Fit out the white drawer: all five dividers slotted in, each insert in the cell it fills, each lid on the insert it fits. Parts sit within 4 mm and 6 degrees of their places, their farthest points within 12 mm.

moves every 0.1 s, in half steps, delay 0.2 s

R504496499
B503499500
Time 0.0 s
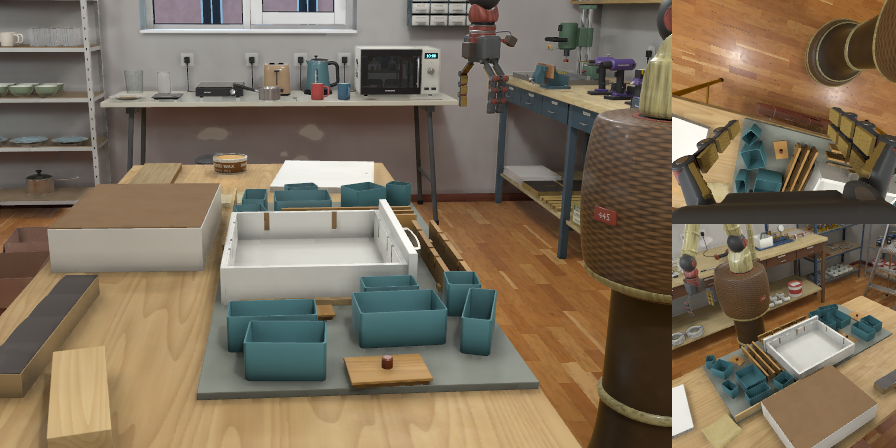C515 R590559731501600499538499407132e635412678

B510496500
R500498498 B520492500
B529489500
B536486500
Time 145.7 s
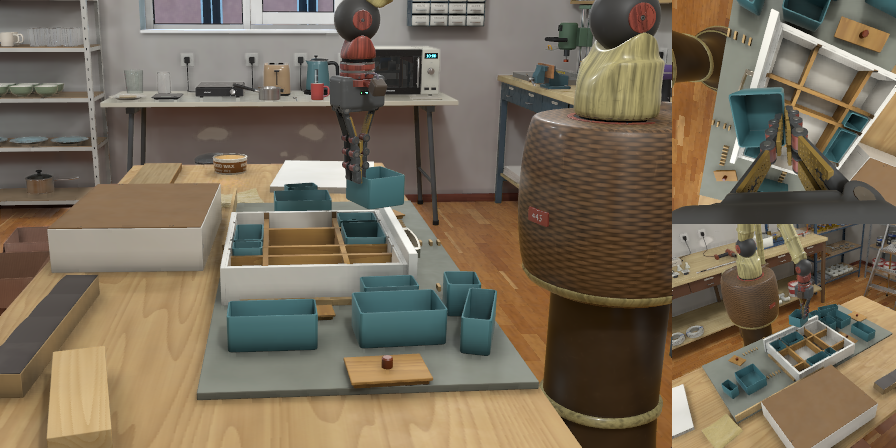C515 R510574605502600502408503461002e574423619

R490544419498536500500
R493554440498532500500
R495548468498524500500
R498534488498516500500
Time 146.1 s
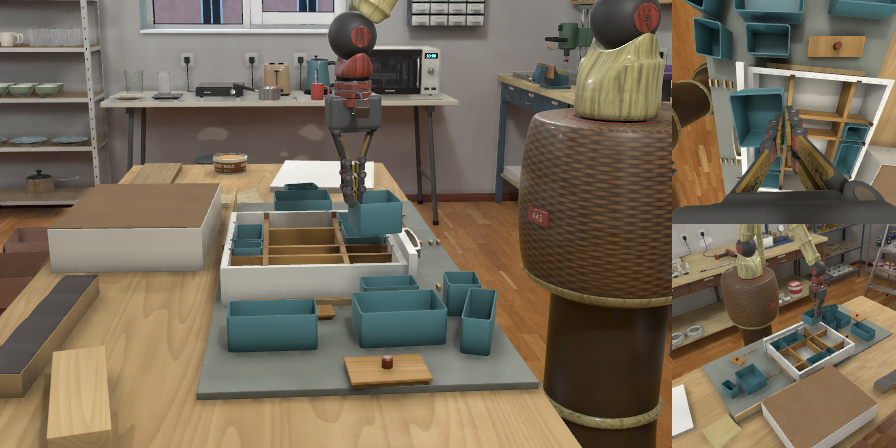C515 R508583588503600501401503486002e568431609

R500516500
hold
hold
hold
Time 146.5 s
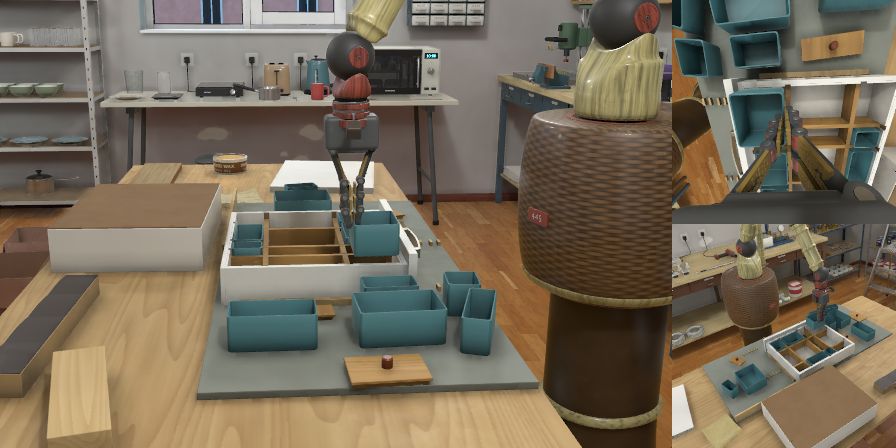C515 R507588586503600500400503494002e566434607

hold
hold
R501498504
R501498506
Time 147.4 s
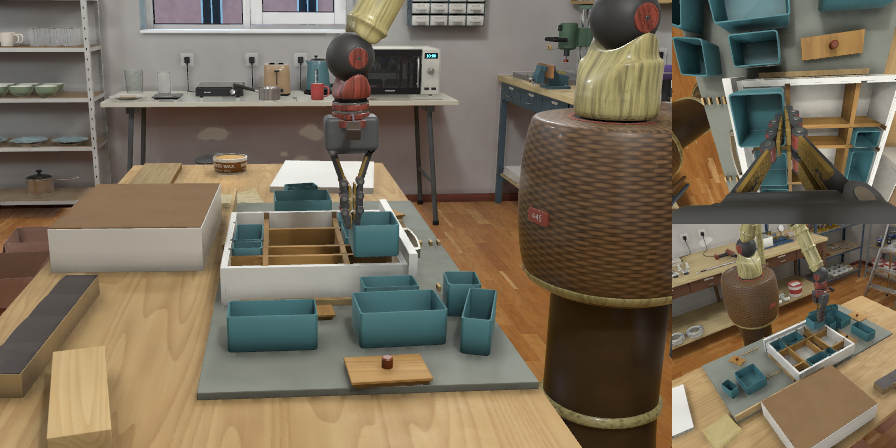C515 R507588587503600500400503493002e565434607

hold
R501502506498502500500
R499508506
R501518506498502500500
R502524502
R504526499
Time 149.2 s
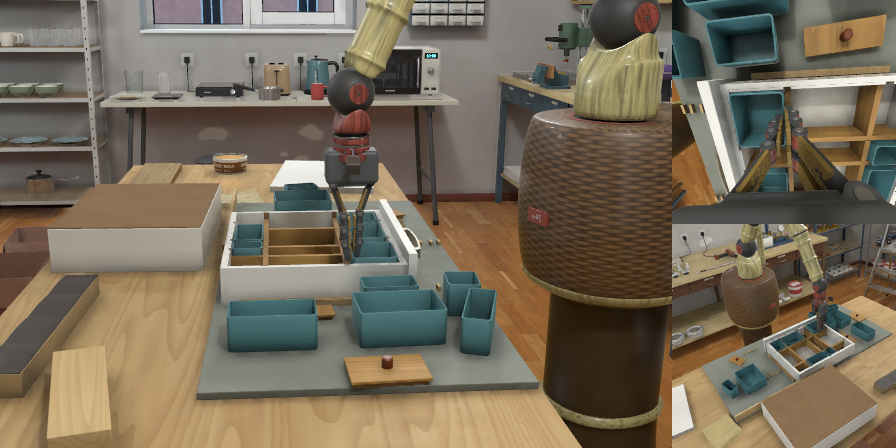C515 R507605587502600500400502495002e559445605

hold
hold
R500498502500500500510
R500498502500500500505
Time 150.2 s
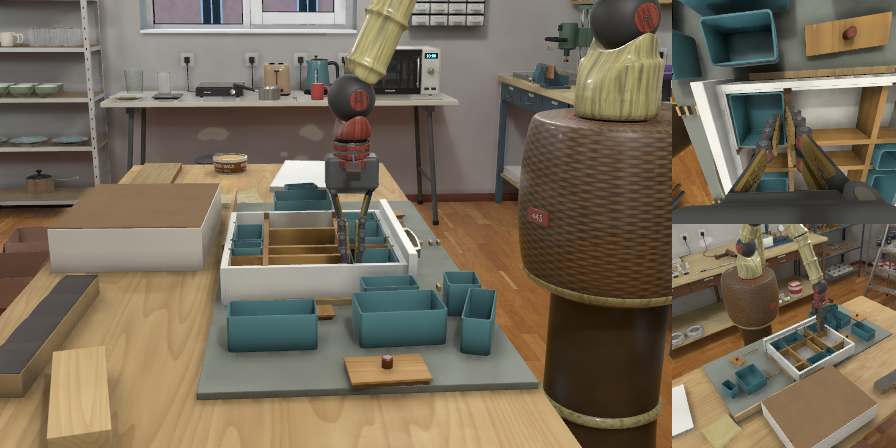C515 R507606587502600500400502495010e558446605

R510452498500500500505
R527432492500502500500
R554432480500504500500
R578448468500504500500
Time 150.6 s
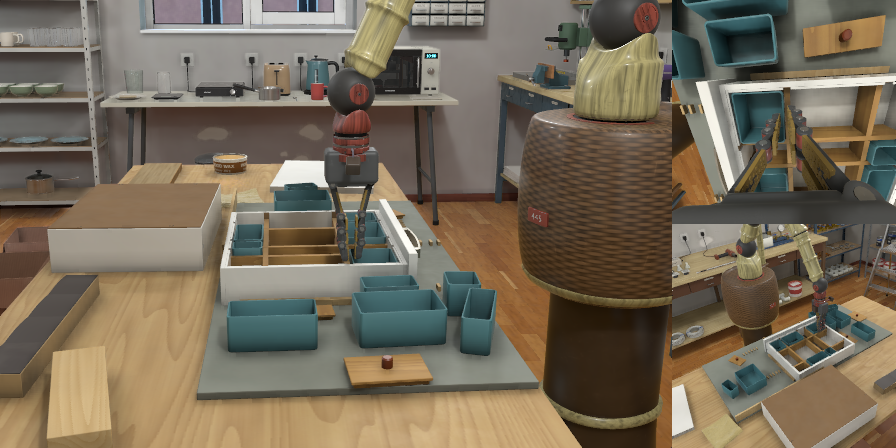C515 R508600586502600500400502495011e563439606

R593472460500504500500
R597488457500504498500
R597498457500504498500
R597506459500506498500
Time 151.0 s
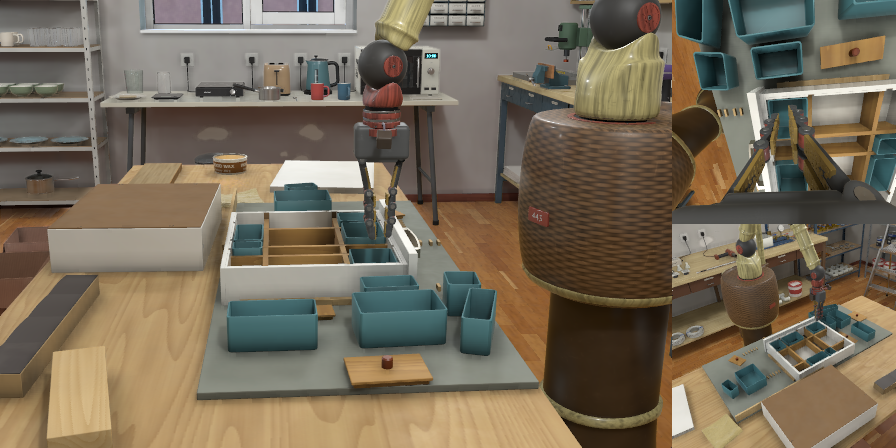C515 R524591579500600500400500498016e574430602

R597512459
R597518459498504498500
R589520462498504498500
R578524468498504500500
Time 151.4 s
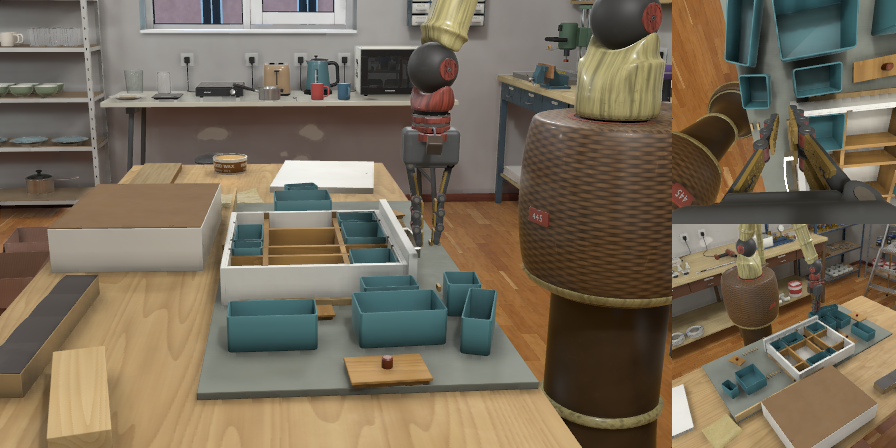C515 R544593570501600500400501501016e583429595

R557524477500504500500
R536522486
R517514493
R506506499498500498500
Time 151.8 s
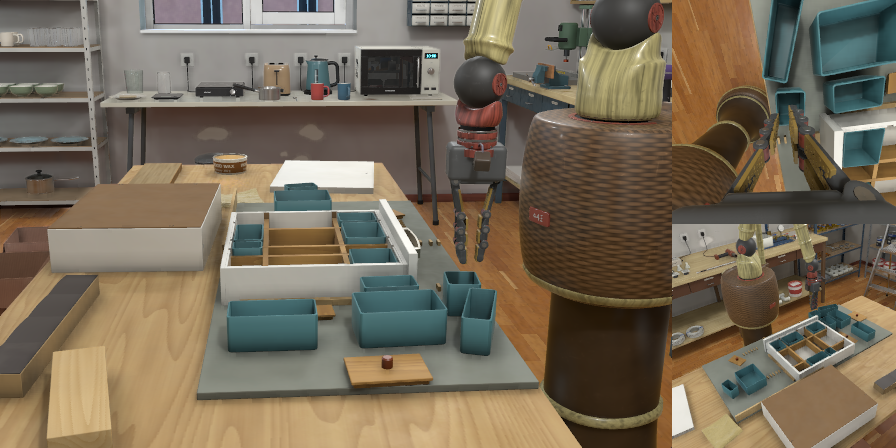C515 R558598564500600501400500504016e587431588

R502498502
hold
hold
hold
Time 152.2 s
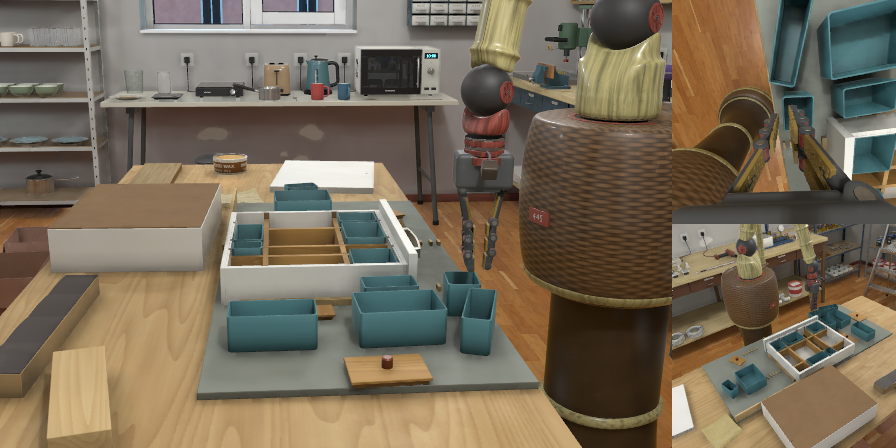C515 R559600563501600500400501504016e587432588

hold
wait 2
R501506504
R501516506500502502500
R501526506
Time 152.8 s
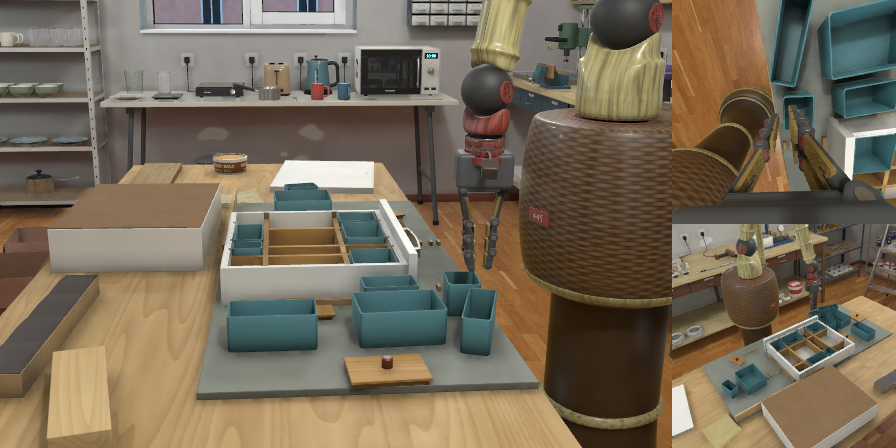C515 R559600563501600500400501504016e587432587

R500528502
R500524502
R503516504
R500506502
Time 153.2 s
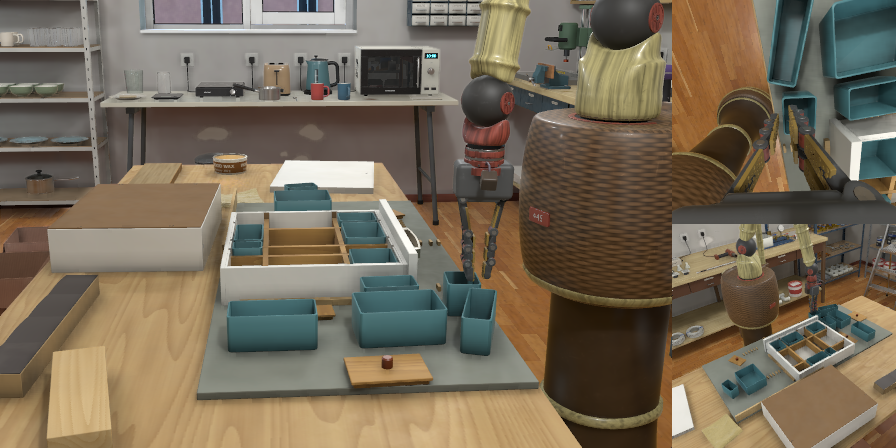C515 R559605563500600500400500505016e584437585

R500500502
hold
R501496504500500500484
R500496502
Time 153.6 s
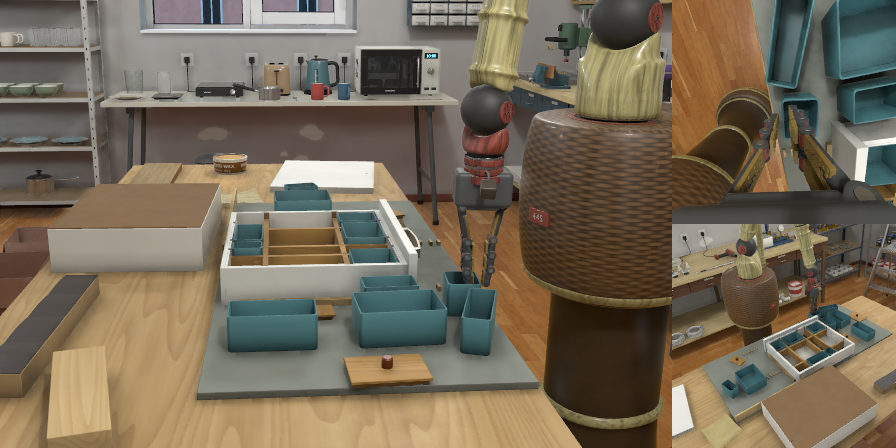C515 R559607563500600500400500505016e583438584

hold
hold
hold
hold
hold
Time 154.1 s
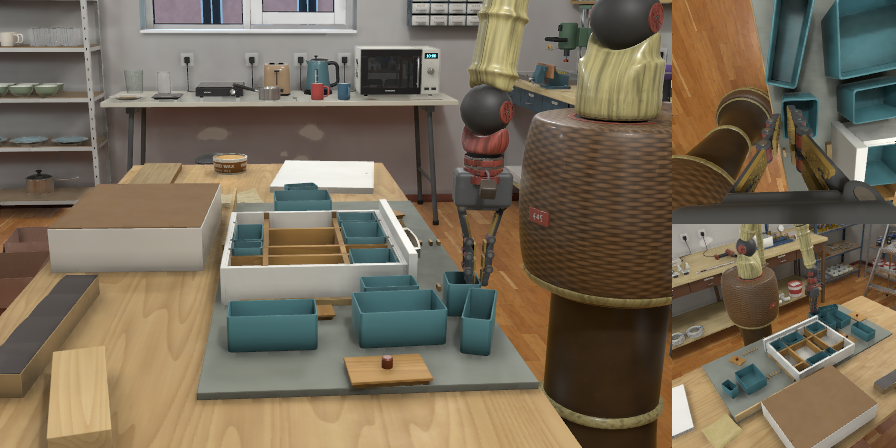C515 R559607563500600500400500505003e583438584

hold
hold
hold
hold
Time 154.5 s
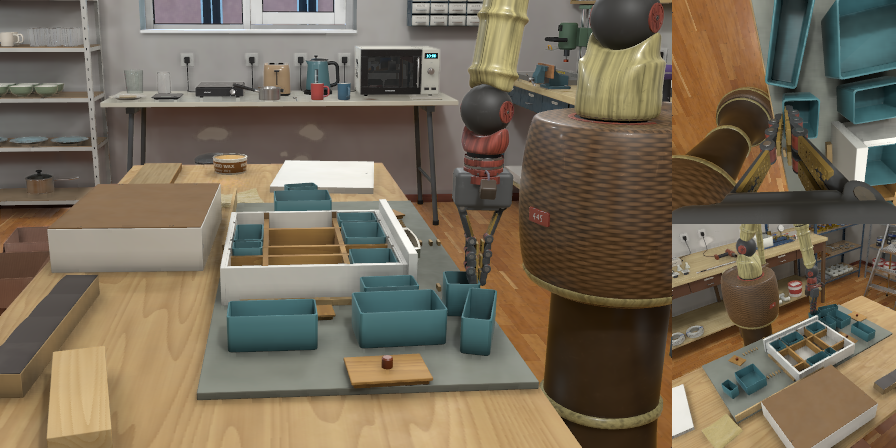C515 R559607563500600500400500505002e583438584

hold
R503480504
R503458504
R499426504
R497406509500498500500
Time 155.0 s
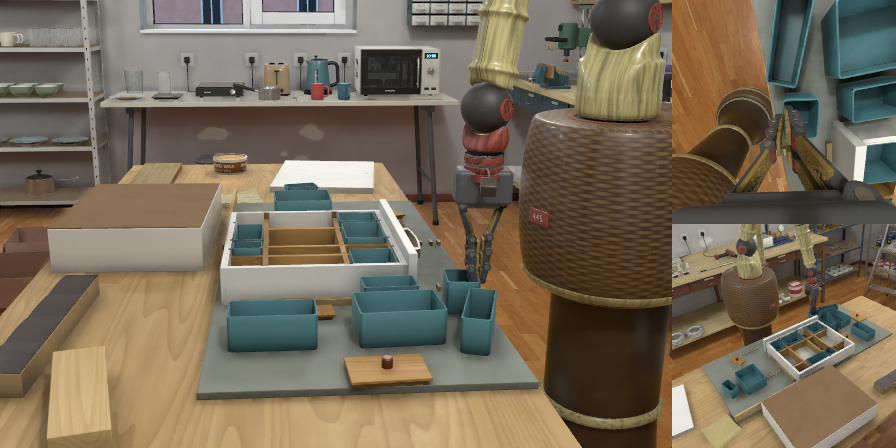C515 R559604563500600500400500505002e585435586

R479398521
R461406538
R442424555500498500500
R429444567
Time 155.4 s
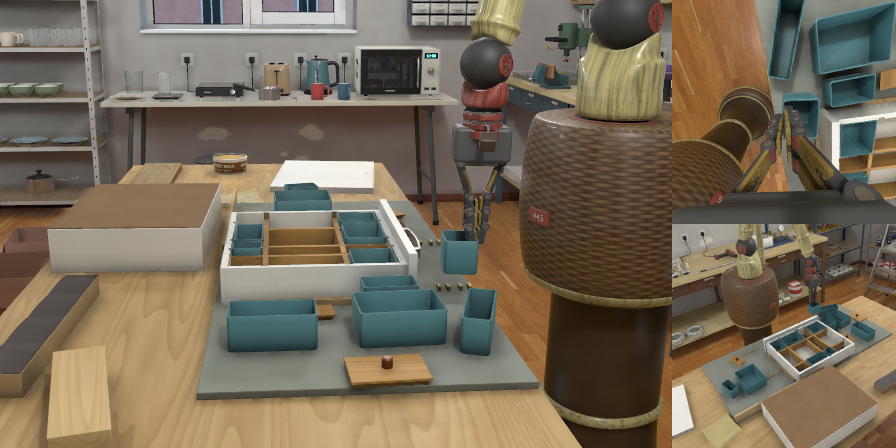C515 R556585567500600499400500504002e592421597

R422460575502498500500
R418470575502498500500
R419480577502496502500
R417486579
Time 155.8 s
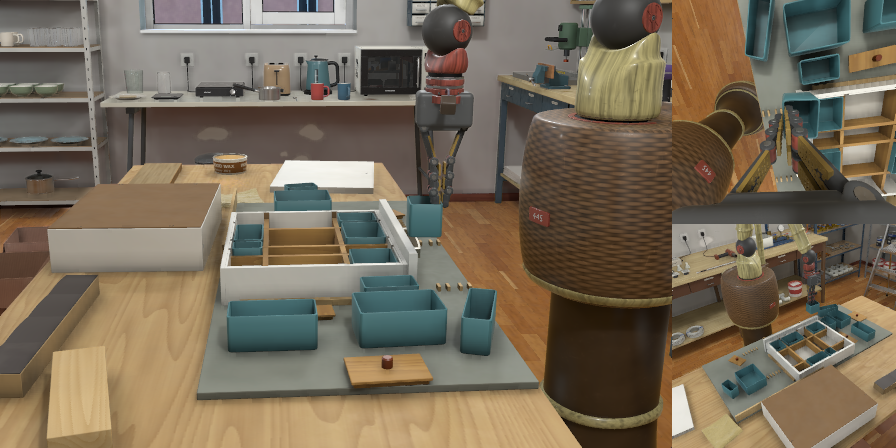C515 R540576581501600499400501502002e589417607

R417490581502498502500
R415494582
R415498582502498502500
R415502582502496502500
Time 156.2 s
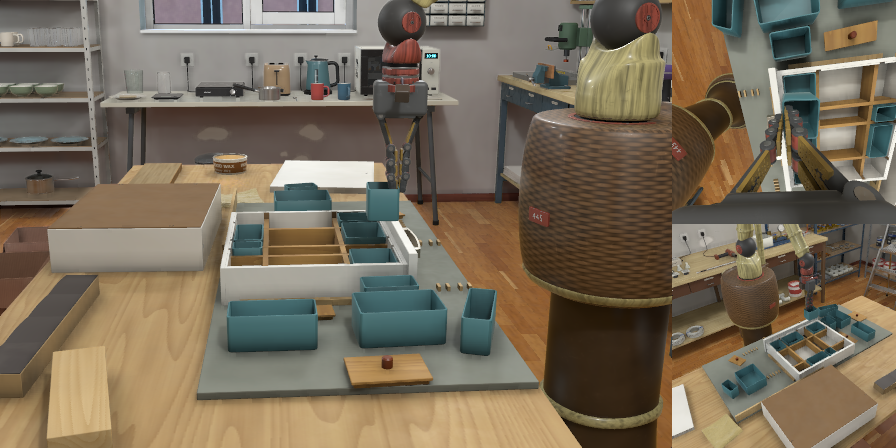C515 R523574597501600499400501501002e582419615

R417504581
R417506579
R417508579500498502500
R417510579500496502500
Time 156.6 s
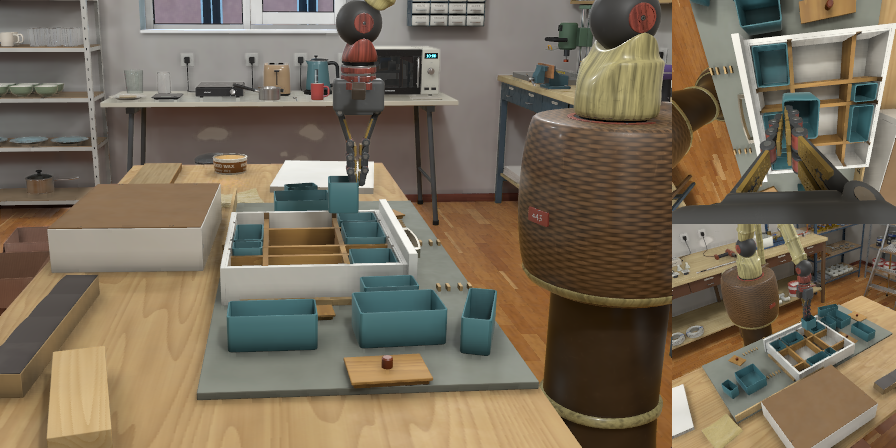C515 R506575613501600499400501499002e572424623

R419514579
R419514577502498502500
R421516577502498502500
R421518577
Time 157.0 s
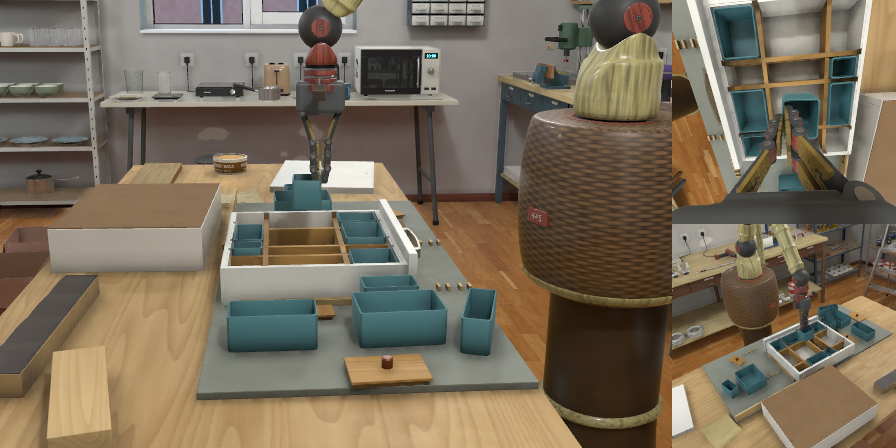C515 R489578629501600499400501497002e561432631

R420520575500498502500
R422522573
R429524567500498502500
R442524555
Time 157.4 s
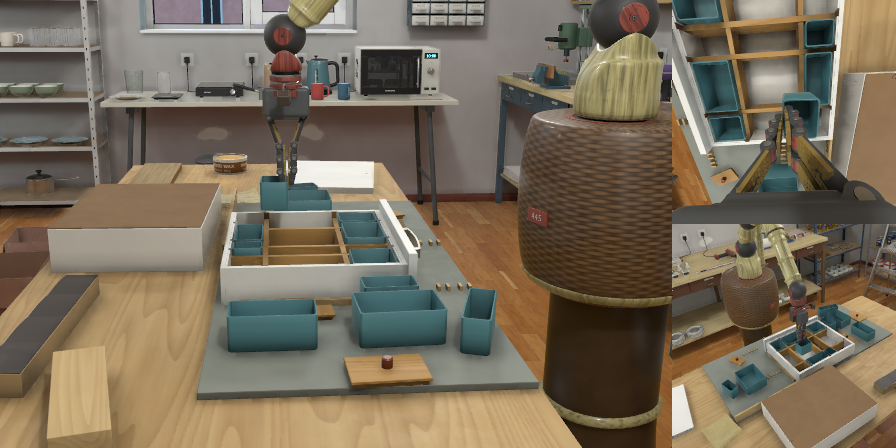C515 R472583644501600499400501496002e550443639

R459520539503498504500
R477514522
R493506509
R500500502
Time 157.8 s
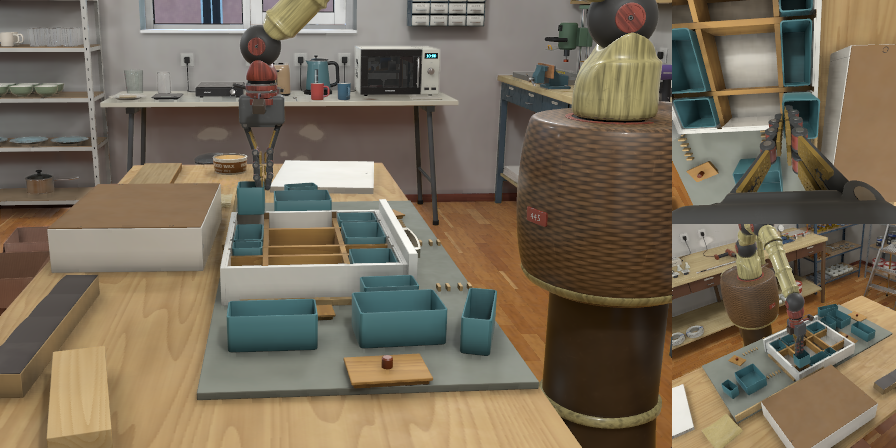C515 R462588653500600499400500495002e545452644

R502496500
hold
hold
hold
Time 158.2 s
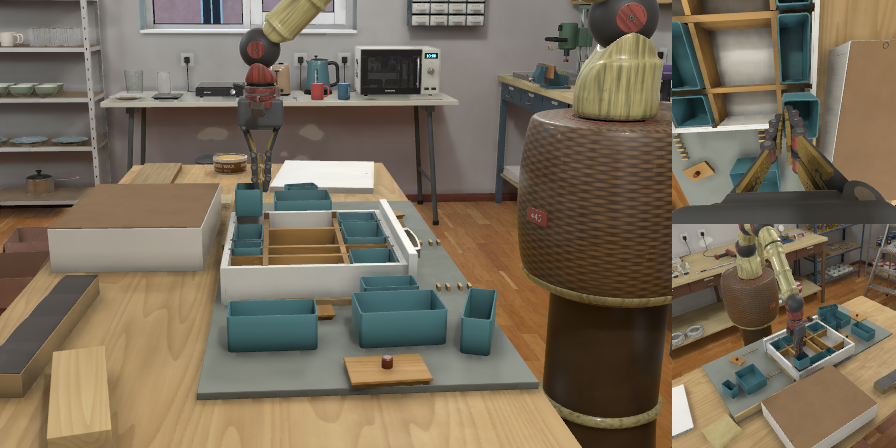C515 R462589654500600500400500495002e544452644

R504496497
R505494495
hold
hold
hold
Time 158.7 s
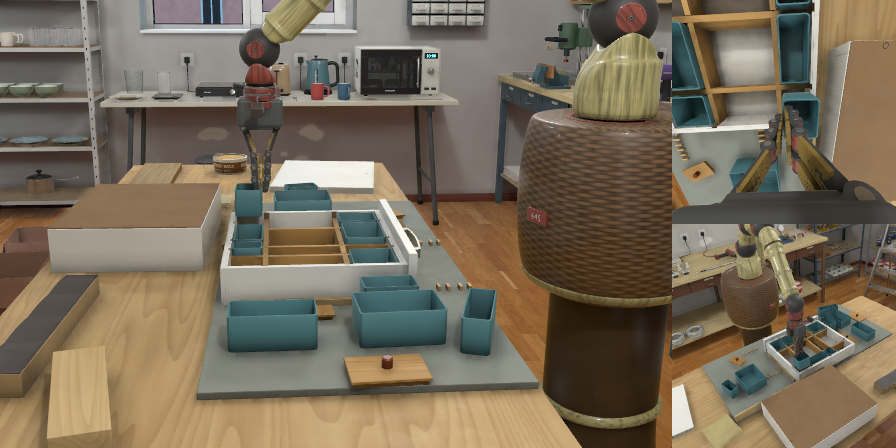C515 R462589653500600500400500495002e544452644

hold
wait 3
R506502497500498500500
R506508497
R504518499
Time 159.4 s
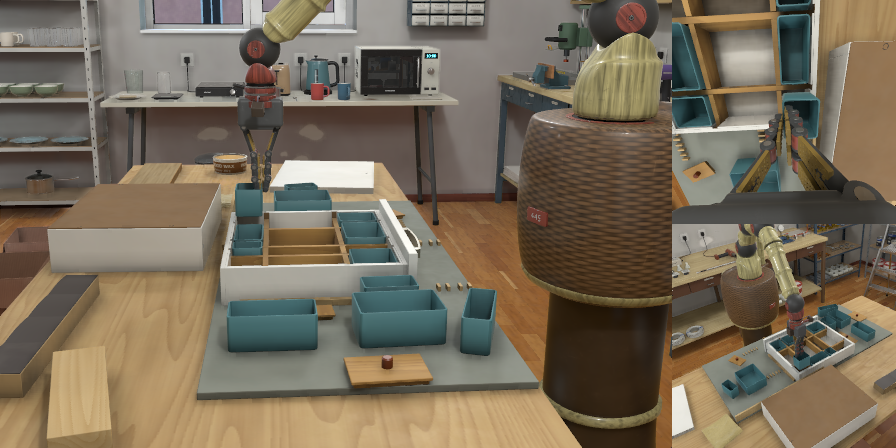C515 R462588653500600500400500495002e544452644

R502524500
R502528500
R502522500
R502510500
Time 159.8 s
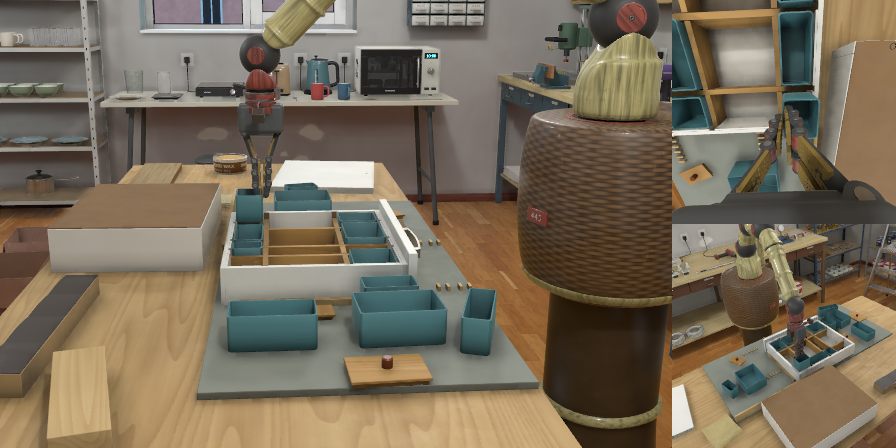C515 R462593653500600499400500494002e543456644

hold
hold
hold
R504510499
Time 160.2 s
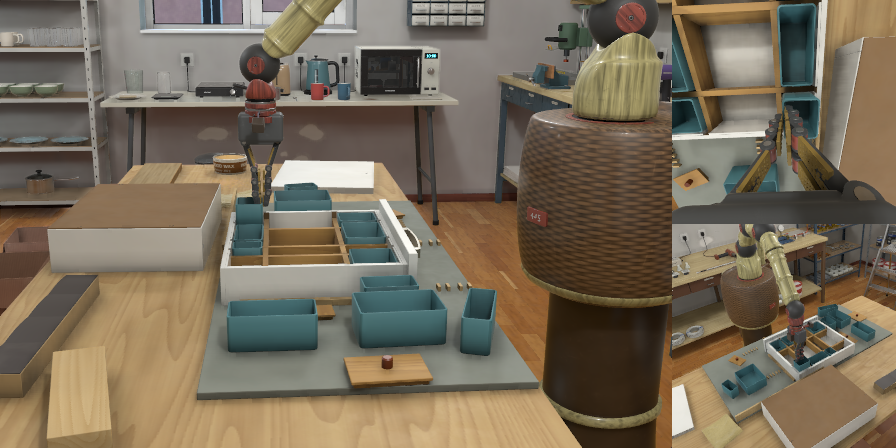C515 R462596653500600499400500494002e542457644

R502524500
R504536497
R502534498
R504530497
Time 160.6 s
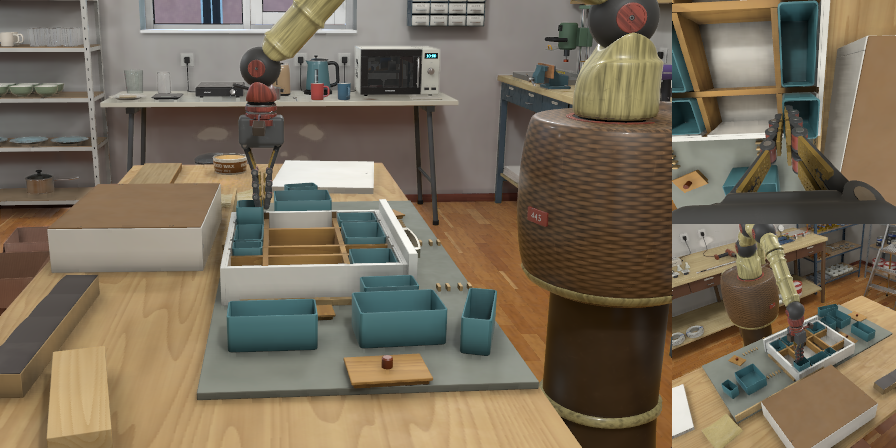C515 R462600653500600499400500494002e541461644

R502518500
R502506500
hold
hold
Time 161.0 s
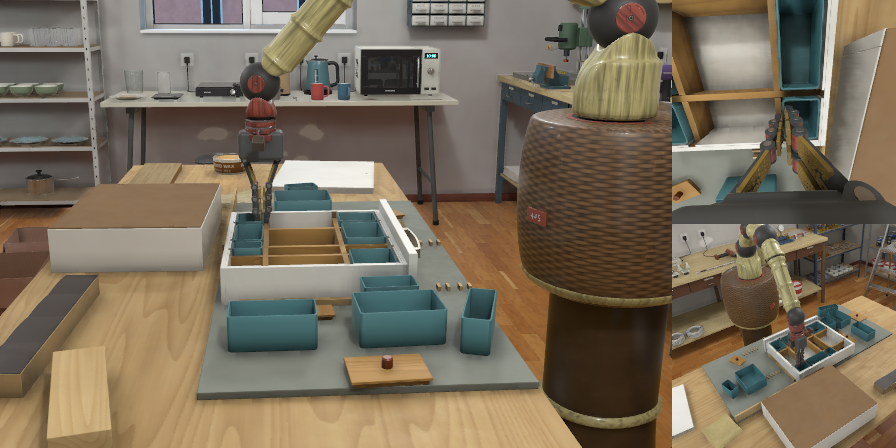C515 R462606653500600500400500494002e539464644

R504498499500500500510
R504498499500500500505
hold
hold
hold
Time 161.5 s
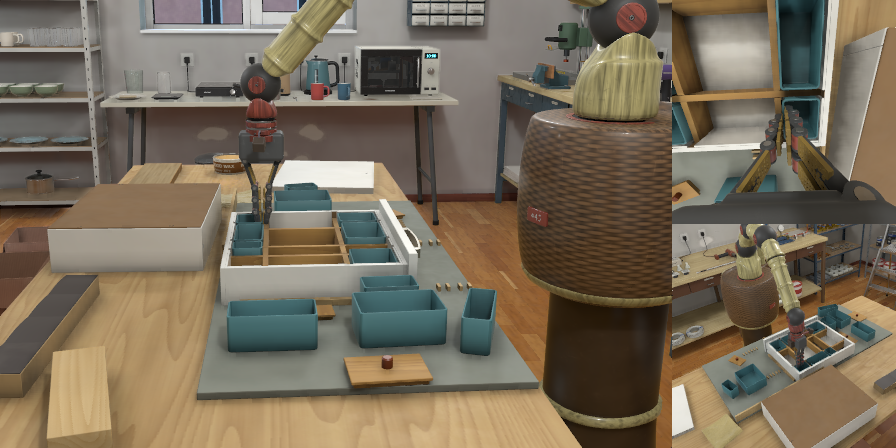C515 R462606653500600499400500494002e539464644

hold
R504490499
R504472499
R504452516500498500505
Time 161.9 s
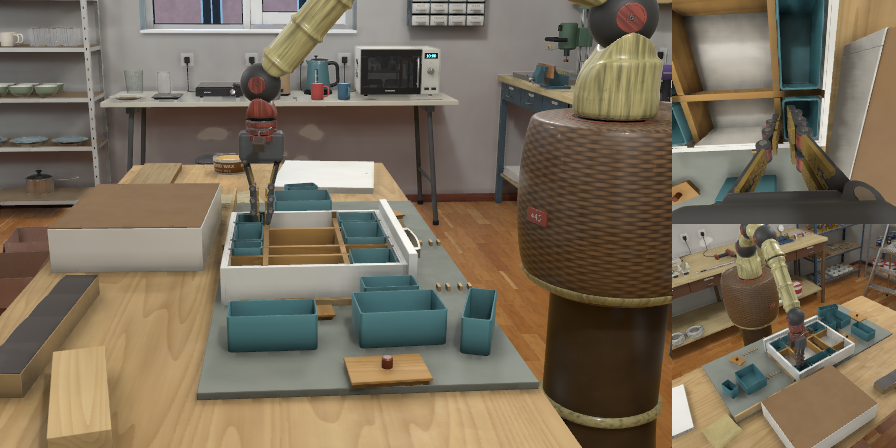C515 R462606653500600499400500494011e540464644

R507440543500496500500
R509446573500494500500
R511458596500492500500
R512474607500490500500
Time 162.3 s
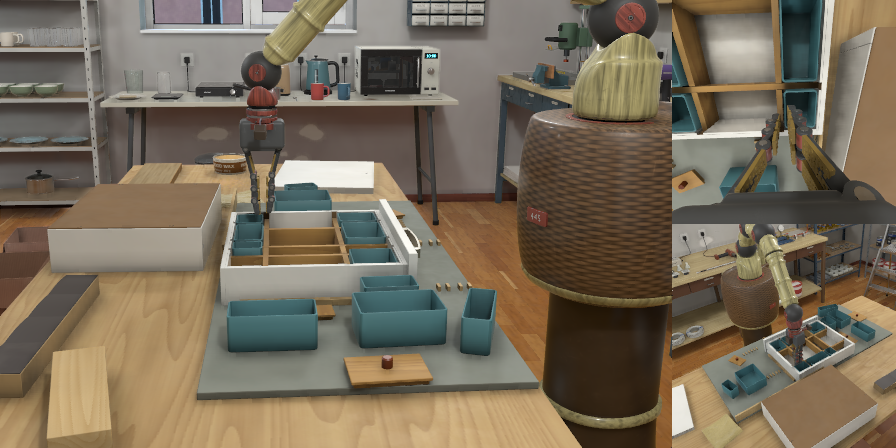C515 R463597659500600499400500492012e543457649

R513482609500492500500
R513486609500492498500
R513488609502492500500
R515492609502492500500
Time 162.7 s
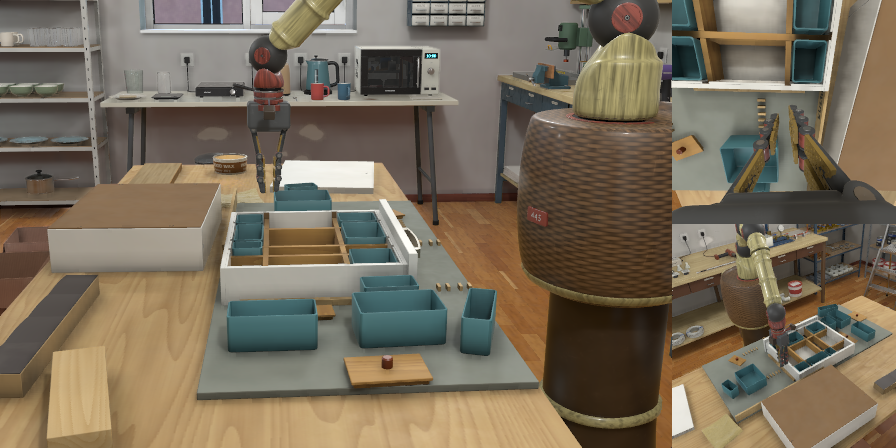C515 R465592681500600498401500486016e545457661

R515496609502492500500
R513500609502492500500
R513502609502492500500
R514506607500490500500
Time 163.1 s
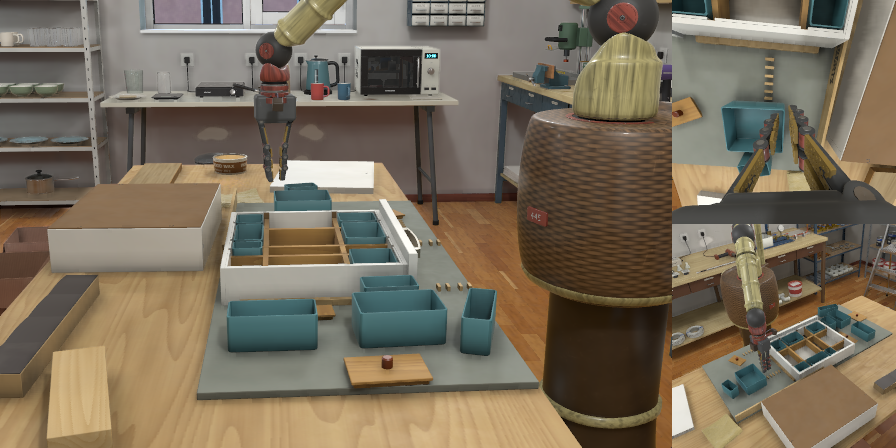C515 R467592704500600499402500480016e547461673

R512508607500490500500
R513514601502492500500
R512518589502494502500
R510522565502496502500
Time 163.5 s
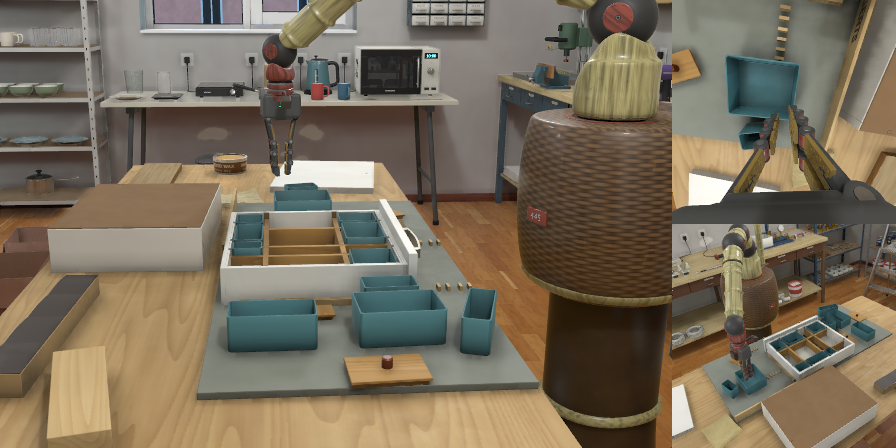C515 R469594727501600498404500474016e548470685

R506522538502496502500
R504516516
hold
R502496500
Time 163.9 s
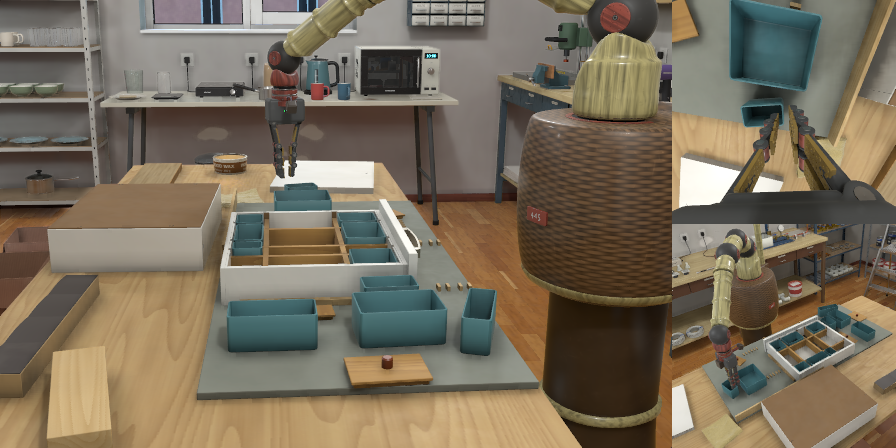C515 R471600739501600498404500470016e548478690

hold
R504496499500500500500
hold
hold
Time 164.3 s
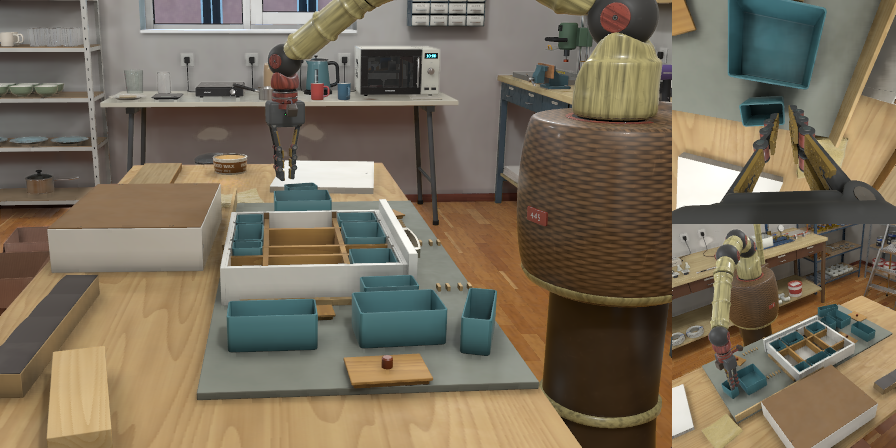C515 R471600739501600499405500470016e548478690

R504504497
R504514497502498500500
R504524497
R504528497
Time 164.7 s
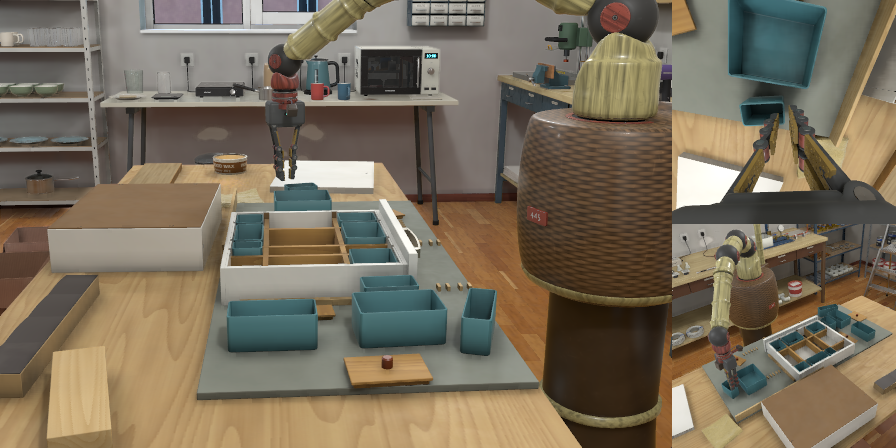C515 R471601740501600499405500470016e548479690

R504522497
R504514497
R504504497
R504500497
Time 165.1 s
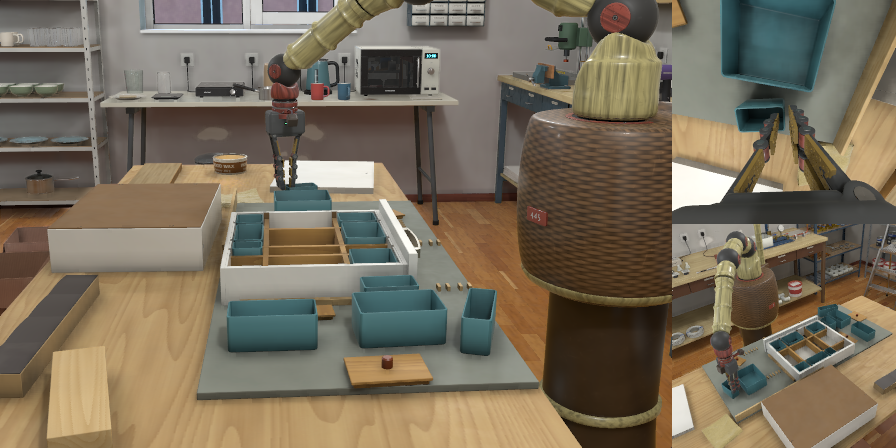C515 R471607739501600500405501469016e547483691

hold
R502496500500500502484
hold
R504494499
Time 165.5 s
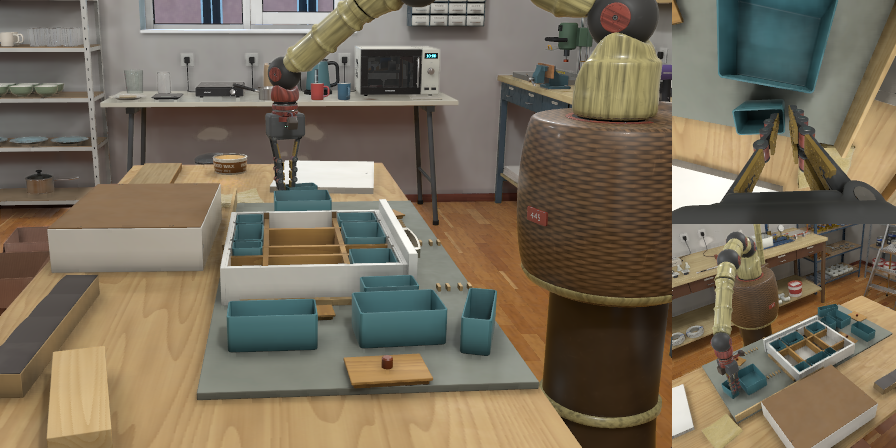C515 R471608739501600500405501469016e547483691

hold
hold
hold
hold
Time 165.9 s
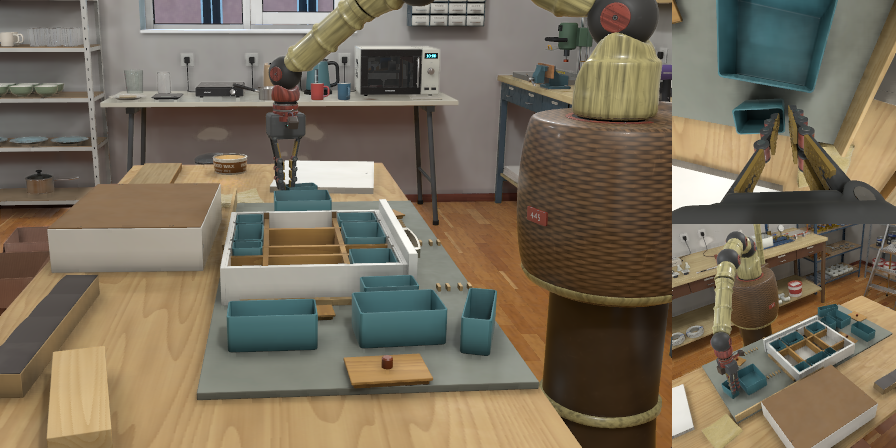C515 R471608739500600500405500469009e547483691

hold
hold
hold
hold
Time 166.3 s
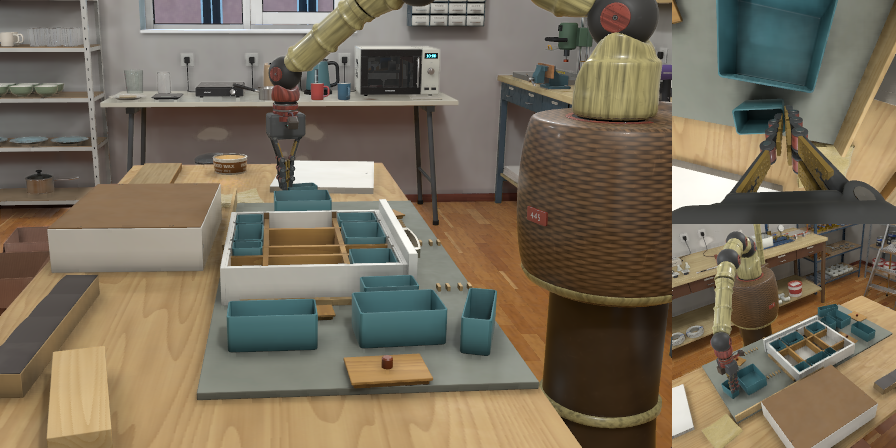C515 R471608739500600500405500469002e547483691

hold
R504478497
R504458497
R504426489500502500500
R510410474
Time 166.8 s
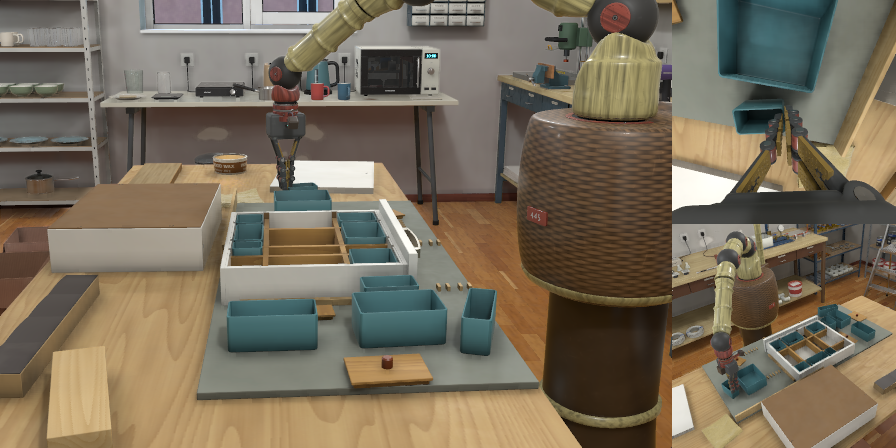C515 R471606739500600500405500469002e548480690

R517406451500504498500
R523420428500506498500
R527438409500506498500
R529452400498506498500
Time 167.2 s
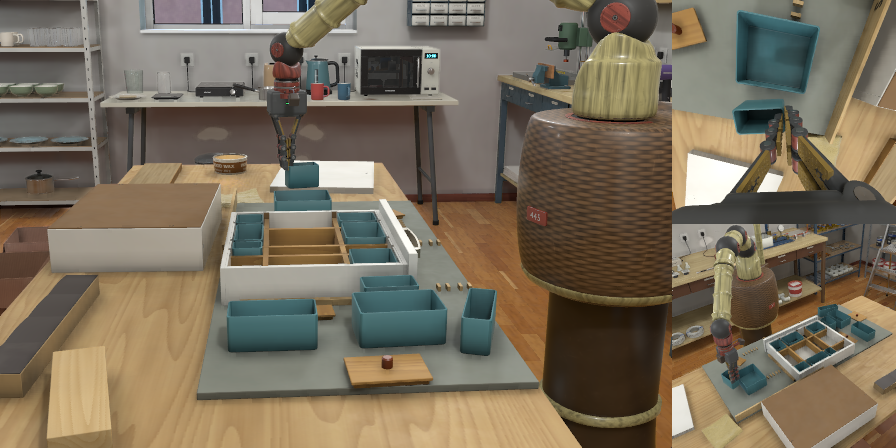C515 R473589733500600500404500472002e551462684

R531464396498506498500
R530472394498506498500
R532480392
R532484392500504498500
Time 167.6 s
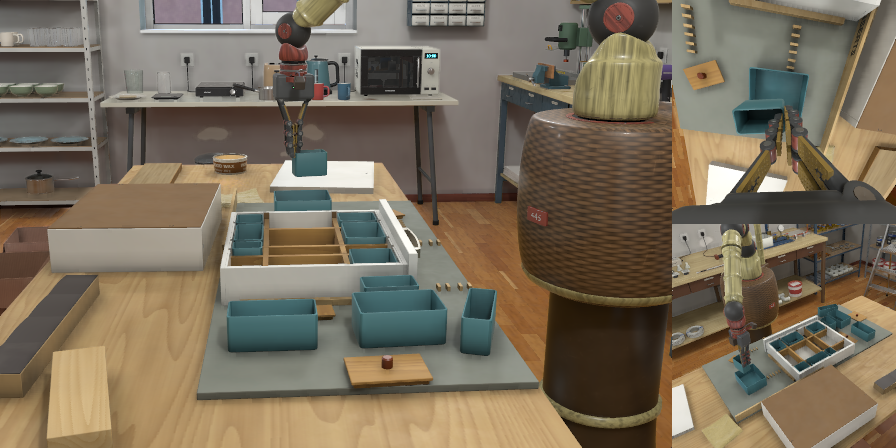C515 R478580712500600500403500476002e555447672

R532486392500506500500
R532490392498506500500
R532494392498506498500
R532496392498506498500
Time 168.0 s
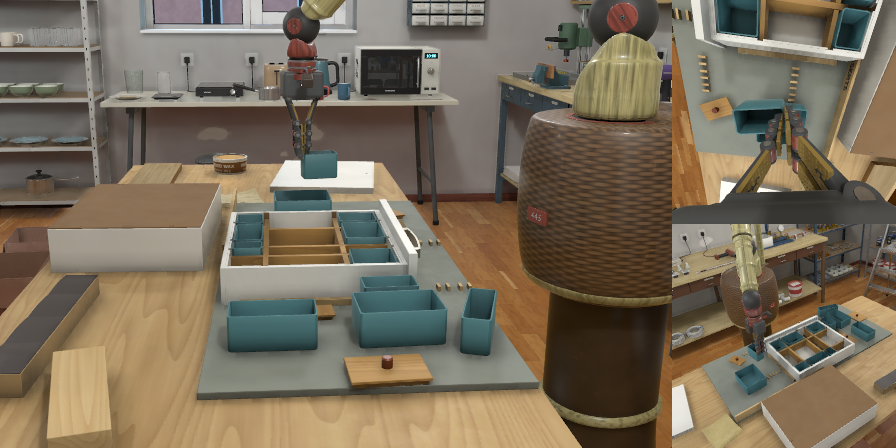C515 R484578690500600501402500479002e559437661

R532498390
R532500392498504500500
R532502392498506500500
R532506392498506500500
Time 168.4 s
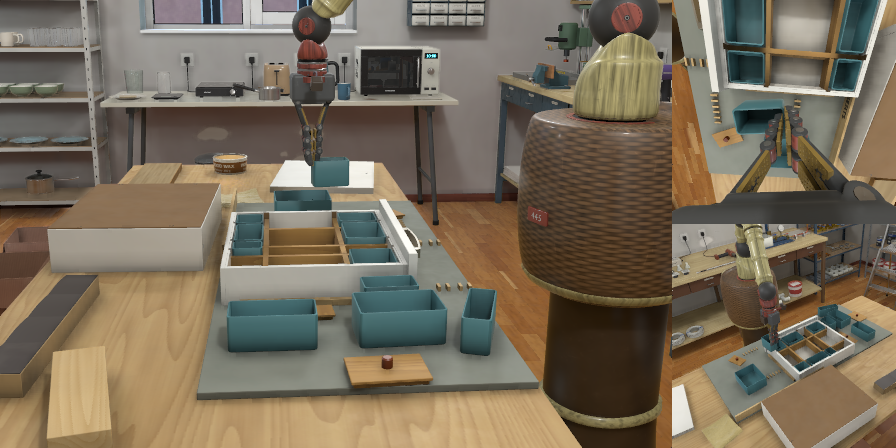C515 R490578667501600500402501483002e562432649

R532506392500506498500
R532510392500506498500
R530510392498506500500
R532512392498504500500
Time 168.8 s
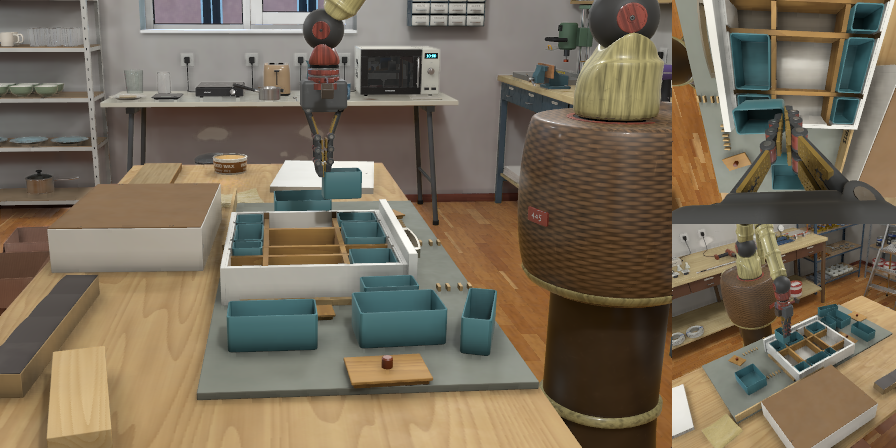C515 R496580645501600501401501487002e564430638

R530514394498504500500
R529516396498506500500
R528518405
R524518419498504498500
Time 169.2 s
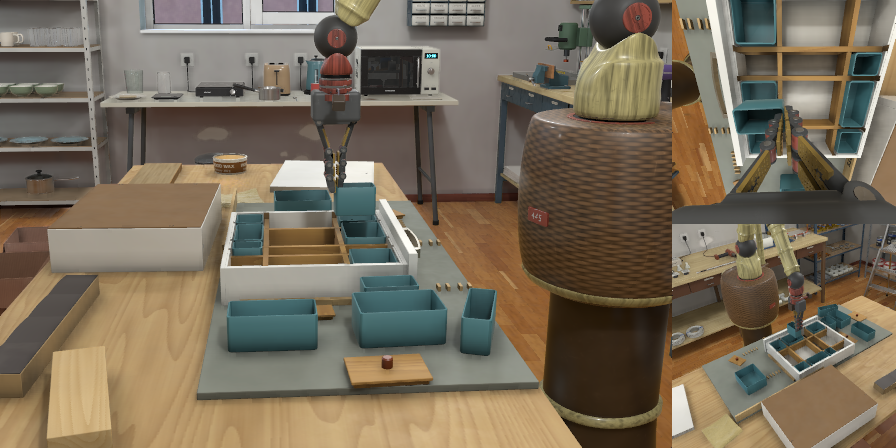C515 R502583623501600501400501491002e565430626

R518518445
R511514468498502500500
R504506487
hold
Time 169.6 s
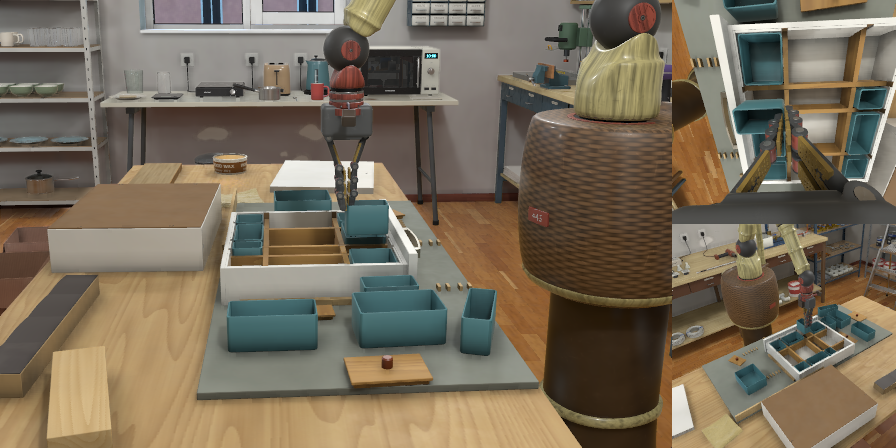C515 R506587608502600500400502493002e565432619

hold
R502496502
hold
hold
